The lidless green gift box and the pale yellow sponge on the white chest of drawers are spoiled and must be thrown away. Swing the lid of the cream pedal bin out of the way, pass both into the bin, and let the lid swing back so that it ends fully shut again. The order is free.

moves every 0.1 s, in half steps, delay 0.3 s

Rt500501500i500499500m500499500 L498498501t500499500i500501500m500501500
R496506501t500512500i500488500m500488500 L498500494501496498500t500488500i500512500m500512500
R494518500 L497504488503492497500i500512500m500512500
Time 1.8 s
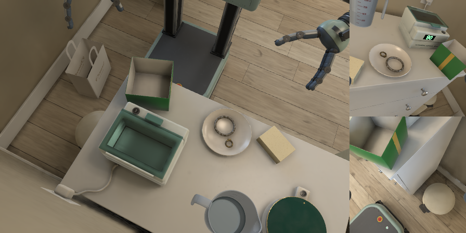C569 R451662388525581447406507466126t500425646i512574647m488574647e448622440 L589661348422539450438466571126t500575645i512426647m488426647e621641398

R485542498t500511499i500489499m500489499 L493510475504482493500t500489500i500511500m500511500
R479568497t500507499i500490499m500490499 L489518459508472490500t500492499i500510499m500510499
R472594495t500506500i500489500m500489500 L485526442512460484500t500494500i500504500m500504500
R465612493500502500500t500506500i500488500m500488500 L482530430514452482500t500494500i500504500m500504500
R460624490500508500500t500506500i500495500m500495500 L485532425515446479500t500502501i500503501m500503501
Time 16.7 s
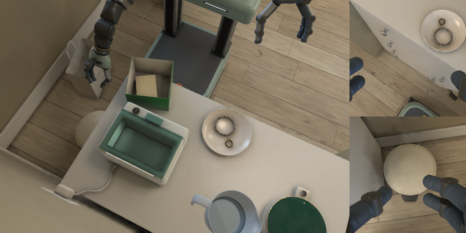C569 R430768390473587458415500553034t500474646i512525647m488525647e456707436 L576651361505587450400500491099t500559646i512442647m488442646e571617409

R500536500e500538500 L498536501e500538500
R500542500e500542500 L498540501e500542500
R500540500e500542500 L500540500e499542498
R500538500e500540500 L500538500e499540498
R500536500e500538500 L500536500e499538498
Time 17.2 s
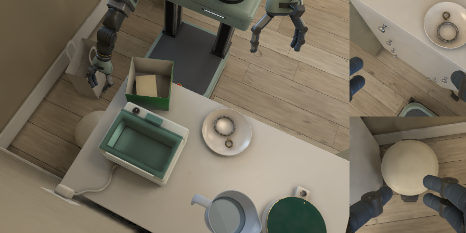C569 R430778390473587458415500553034t500474646i512525647m488525647e456716436 L576661361505587450400500491099t500559646i512442647m488442646e571627409

R500536500e500538500 L500536500e499538498
R499536498e499538498 L500536500e499538498
R498536499e500538500 L500536500e499540498
R498540501e500542500 L498540501e500542500
R500544500e500546500 L498544501e500546500
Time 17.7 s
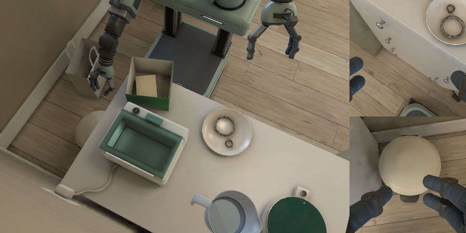C569 R430787390473587458415500553034t500474646i512525647m488525647e456725436 L576670361505587450400500491099t500559646i512442647m488442646e571635409

R500546500e500548500 L499546498e500546500
R500546500e500548500 L499546498e499546498
R500542500e500544500 L500542500e499544498
R500542500e500544500 L500542500e500544500
R500548500e500548500 L500546500e500548500
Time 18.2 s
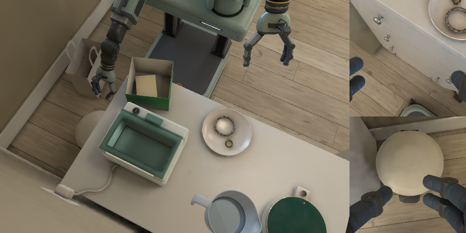C569 R430796390473587458415500553034t500474646i512525647m488525647e456735436 L576680361505587450400500491099t500559646i512442647m488442646e571646409

R500548500e500550500 L500548500e500548500
R500544500e500544500 L498542501e500544500
R500540500e500542500 L498540501e500542500
R500544500e500546500 L500544500e499546498
R500546500e500548500 L500546500e500548500
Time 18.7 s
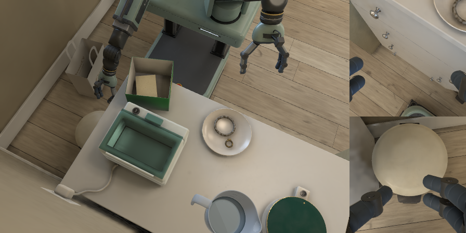C569 R430807390473587458415500553034t500474646i512525647m488525647e456745436 L576690361505587450400500491099t500559646i512442647m488442646e571656409

R500550500e500550500 L500550500e502552499
R498550501e500552500 L500550500e500550500
R498544501e500544500 L500544500e500546500
R500540500e500542500 L500540500e499542498
R500540500e500542500 L500540500e499542498
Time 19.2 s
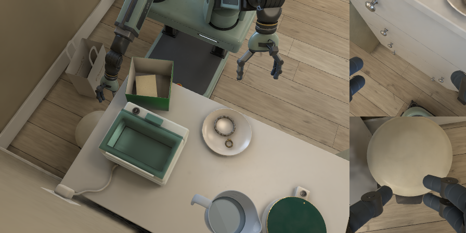C569 R430818390473587458415500553034t500474646i512525647m488525647e456756436 L576701361505587450400500491099t500559646i512442647m488442646e571667409

R500540500e500542500 L498540501e500542500
R500544500e500546500 L498544499e498544501
R500544500e500546500 L499544498e499546498
R499548498e500550500 L500548500e499550498
R499546498e499546498 L500544500e500546500
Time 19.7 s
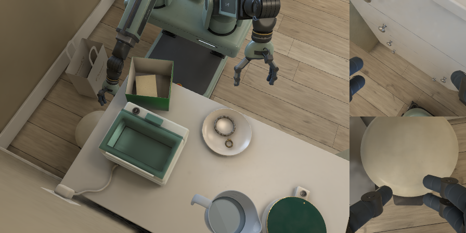C569 R430827390473587458415500553034t500474646i512525647m488525647e456766436 L576711361505587450400500491099t500559646i512442647m488442646e571677409

R500544500e500546500 L500544500e500544500
R500540500e500542500 L500540500e502542499
R500534500e501538502 L500534500e499538498
R500526500e500530500 L500526500e501530498
R500518500 L500518500
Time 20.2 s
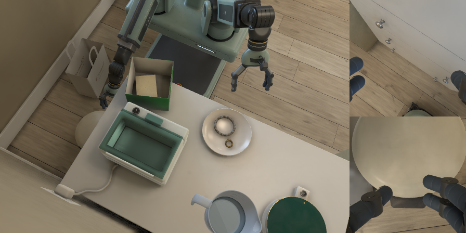C569 R430838390473587458415500553034t500474646i512525647m488525647e456776436 L576721361505587450400500491099t500559646i512442647m488442646e571687409

hold
hold
hold
hold
R500502500
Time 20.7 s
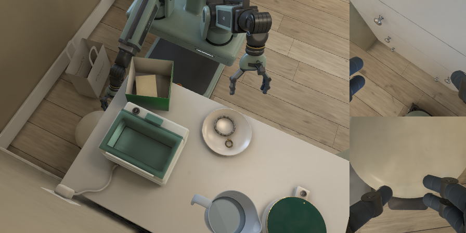C569 R430842390473587458415500553034t500474646i512525647m488525647e456780436 L576726361505587450400500491099t500559646i512442647m488442646e571691409

R505510503
R512520505
R521536509
R528550513
R535566522
R536574528
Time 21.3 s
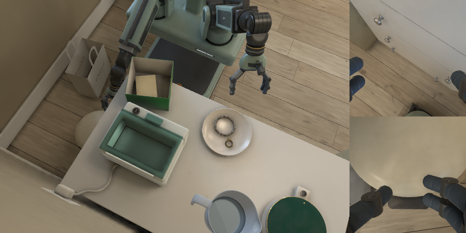C569 R431845390473587458415500553034t500474646i512525647m488525647e457783437 L576726361505587450400500491099t500559646i512442647m488442646e571691409

R531578533
R523574533
R515570527
R510582522
R497502497500500500500i500505507m500501500
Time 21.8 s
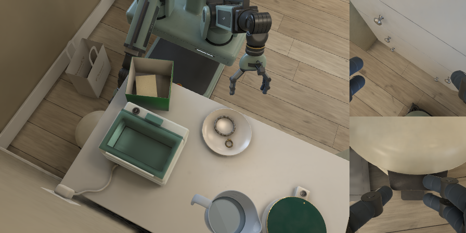C569 R437859395472586456415500553034t500474646i512525645m488525647e463794442 L576726361505587450400500491099t500559646i512442647m488442646e571691409

Ri500506507 L497498497
Ri500507507
Ri500507505
hold
R501510502502500493500i500508504
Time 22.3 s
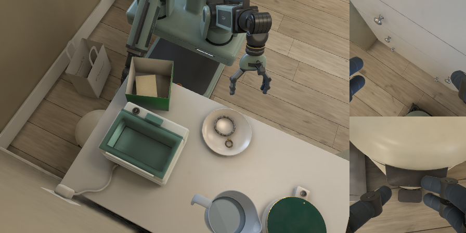C569 R438859396469584455415497552034t500473646i512523645m488526647e464794443 L576726361505587450400500491099t500559646i512442647m488442646e571691409

R498506499506502490500i500509504
R497502497512502484500
R503500505522502480500i500510504
R511500518526502475500
R515510527525502477500i500510503
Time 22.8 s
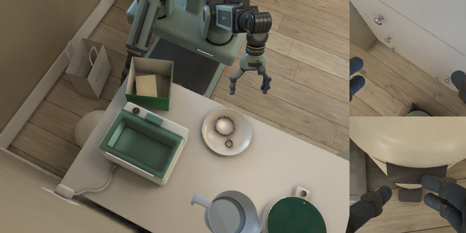C569 R438859396471585457415498553034t500473646i512523647m488526647e463793441 L576726361505587450400500491099t500559646i512442647m488442646e571691409

R514522523520502480500i500509501
R510538514508500490500i500501499
R506548507496500499500i500495497
R499554496486500508500i500493497
R491550488481502513500
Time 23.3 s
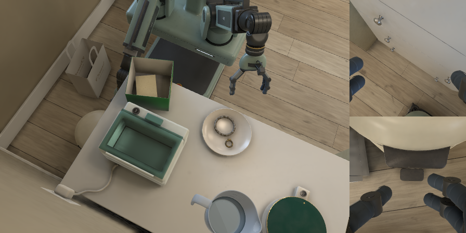C569 R441861400483595472416501554039t500473646i512533650m488526647e459792437 L576726361505587450400500491099t500559646i512442647m488442646e571691409

R487536481483500513500
R484518477484500510500
R484494479489500507500
R488474485493500504500
R491450490498500501500
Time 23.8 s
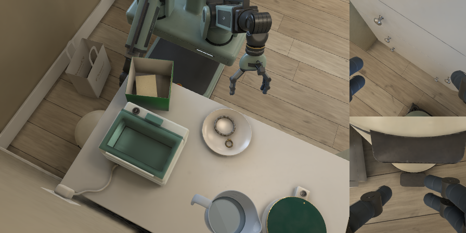C569 R439871398478590463416501554036t500473646i512526647m488526647e461802440 L576726361505587450400500491099t500559646i512442647m488442646e571691409

R494434493501500498500
R492418492507500496500
R489408488509500494500
R485398481511500493500
R481392476
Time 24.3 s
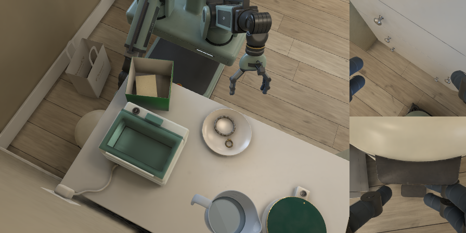C569 R437863395476588460416502554036t500473646i512526647m488526647e460793439 L576726361505587450400500491099t500559646i512442647m488442646e571691409

R475388469
R470388464497498503500
R464390456489498507500
R460396450482500511500
R456404441479500514500
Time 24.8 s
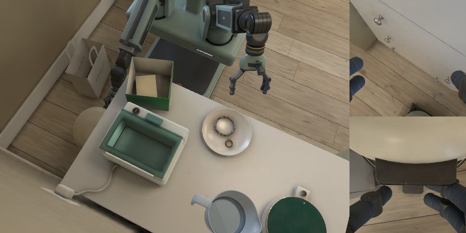C569 R433840391479591465416502555036t500473646i512526647m488526647e455774434 L576726361505587450400500491099t500559646i512442647m488442646e571691409

R450410436477500516500
R446418429477500516500
R443426424479500514500
R437434417481500513500i500499500
R434444414482502511500
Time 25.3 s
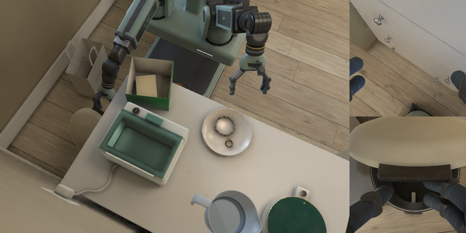C569 R423817378471583452416502554036t500473646i512526647m488526647e451762429 L576726361505587450400500491099t500559646i512442647m488442646e571691409

R431454410484502510500
R433464410484500510500
R436472413484500510500
R443482426486500510500
R458488443
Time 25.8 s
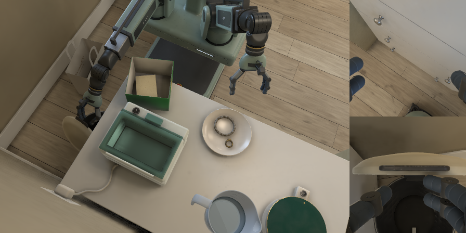C569 R409804359464573442416502554035t500473646i512525647m488526647e441757415 L576726361505587450400500491099t500559646i512442647m488442646e571691409

R471494462495500503500
R484496479497500503500i500501500
hold
hold
hold
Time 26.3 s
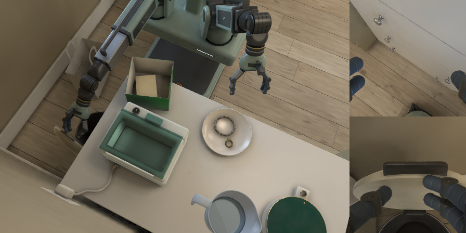C569 R398800345461566436416502554035t500473646i512525647m488526647e434758405 L576726361505587450400500491099t500559646i512442647m488442646e571691409

R506490509
R513480517
R526458528
R534438537
R545414536500498500500
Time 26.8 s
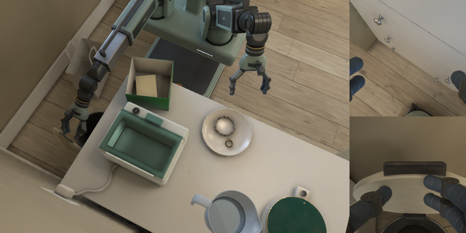C569 R399799345460566436416502554036t500473646i512526647m488526647e435757406 L576726361505587450400500491099t500559646i512442647m488442646e571691409

R548398533502496499500
R552384524502494499500
R550376516502492499500
R550374510502492499500
R550372508502492499500
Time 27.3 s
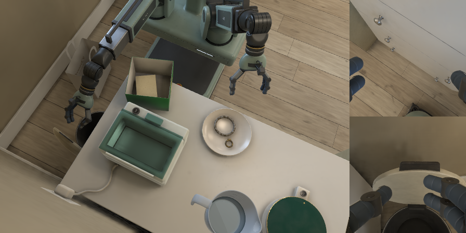C569 R408780353461566436415501552036t500473646i512526647m488526647e443742414 L576726361505587450400500491099t500559646i512442647m488442646e571691409

R548372508502494499500
R548372508501494498500
R550374508501492498500
R550374508502492499500
R550372508502492499500
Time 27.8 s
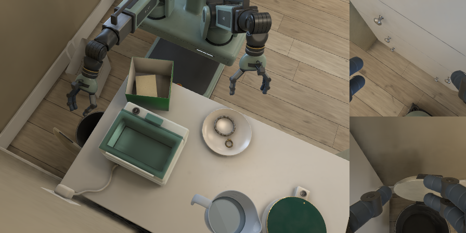C569 R420751355465567435412501548036t500473646i512526647m488526647e450718417 L576726361505587450400500491099t500559646i512442647m488442646e571691409

R547372506502492499500
R547372506502492499500
R548374508502494499500
R548374508502494499500
R550374508502492499500
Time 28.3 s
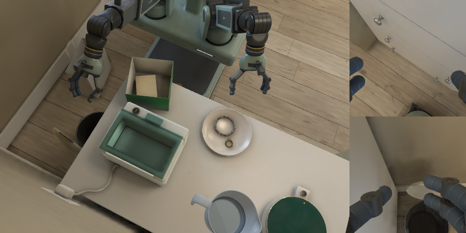C569 R431723357470568434409501542036t500473646i512526647m488526647e457694417 L576726361505587450400500491099t500559646i512442647m488442646e571691409

R555378504502488499500
R560384501504484499500
R570396492506476498500
R578412484508470498500
R590434472508468498500
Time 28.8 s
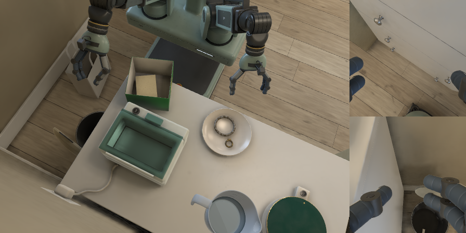C569 R442698358474570433407500537036t500473646i512526647m488526647e462674417 L576726361505587450400500491099t500559646i512442647m488442646e571691409

R595456467508472498500
R592476464506482498500
R580490465502490499500
R559498472
R538500480499498498500
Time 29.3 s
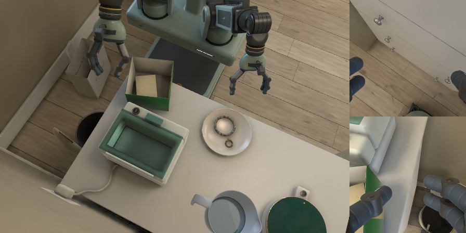C569 R463681352490574434401500515036t500473646i512526647m488526647e473653410 L576726361505587450400500491099t500559646i512442647m488442646e571691409

R520500489
hold
hold
hold
hold
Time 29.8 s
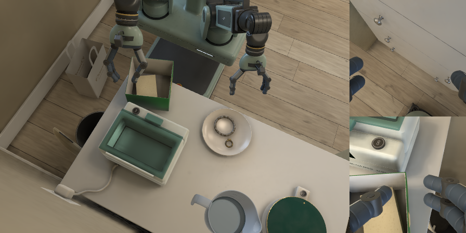C569 R472681348491574434401500513036t500473646i512526647m488526647e479653407 L576726361505587450400500491099t500559646i512442647m488442646e571691409

hold
R496498501
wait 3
R500504500t500506500i500495500m500495500
R500512500
R500528500t500506500i500495500m500495500
R502538499t500506500i500495500m500494500
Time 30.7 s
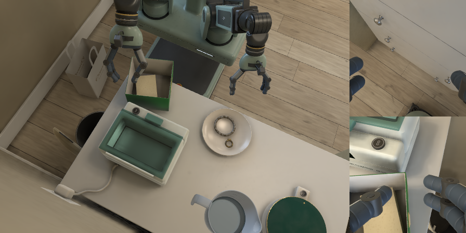C569 R472681348491574433401500513035t500473646i512526647m488526647e479653407 L576726361505587450400500491099t500559646i512442647m488442646e571691409

R502548499501498502500t500506500i500495500m500495500
R502548499t500506500i500495500m500495500
R502542499t500506500i500495500m500494500
R502530499t500506500i500495500m500494500
R500516500t500506500i500495500m500494500
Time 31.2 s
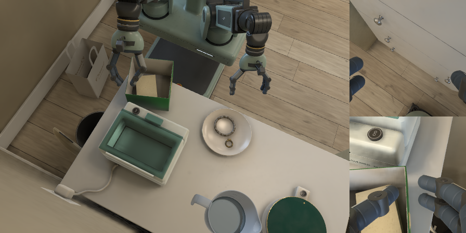C569 R472689348491574434401500513018t500483646i512518647m488518647e480661407 L576726361505587450400500491099t500559646i512442647m488442646e571691409

Rt500506500i500495500m500494500
Rt500506500i500495500m500494500
R498500501i500495500m500494500
Rt500501499i500495500m500499499
Rt500505498i500497499m500496498
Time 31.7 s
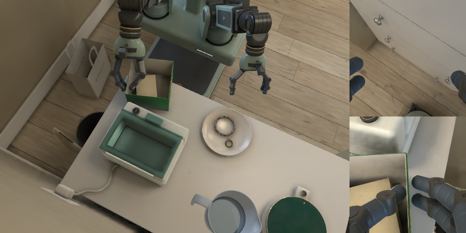C569 R473694348491574433401499513002t500491646i512511647m488510647e480665408 L576726361505587450400500491099t500559646i512442647m488442646e571691409

Rt500511495i500494497m500492496
Rt500517492i500490495m500487495
Rt500518491i500488494m500486494
R500498500t500517491
R498492501
R496484501
R487474505
R478466512
